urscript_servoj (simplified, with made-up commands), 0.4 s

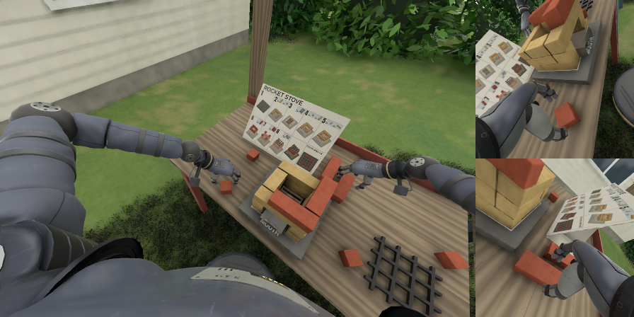R joints 65 64 -90 75 123 -46 -71, 538 -379 873, 0 0 -100, 50 86 0, 57, tips 15 11 125, 23 83 126, 6 83 125, -10 41 66, -21 39 59. L joints 86 50 -123 111 83 -21 -15, 430 134 873, 0 0 -100, -29 96 0, 65, tips 15 -7 124, 24 -87 126, 6 -88 126, -10 -40 66, -21 -39 60. Torso joints 764. Base. Camera 123 15 1468, 59 12 -80, 21 -98 0
right: servoj([1.1375, 1.1177, -1.5674, 1.3014, 2.1544, -0.8023, -1.2321])
right: rq_move(102)
right: set_thumb([0.015, 0.011, 0.125])
right: set_index([0.023, 0.083, 0.126])
right: set_middle([0.006, 0.083, 0.125])
right: set_ring([-0.010, 0.041, 0.066])
right: set_little([-0.021, 0.039, 0.059])
left: servoj([1.5067, 0.8743, -2.1505, 1.9370, 1.4568, -0.3733, -0.2688])
left: rq_move(81)
left: set_thumb([0.015, -0.007, 0.124])
left: set_index([0.024, -0.087, 0.126])
left: set_middle([0.006, -0.088, 0.126])
left: set_ring([-0.010, -0.040, 0.066])
left: set_little([-0.021, -0.039, 0.060])
set_torso([0.764])
set_base([0.000, 0.000, 0.0000])

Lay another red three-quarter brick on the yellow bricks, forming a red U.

right: servoj([1.1242, 1.1106, -1.5631, 1.2898, 2.1566, -0.7955, -1.2430])
right: rq_move(103)
right: set_middle([0.006, 0.083, 0.126])
left: set_thumb([0.015, -0.006, 0.124])
set_base([0.000, 0.000, 0.0001])
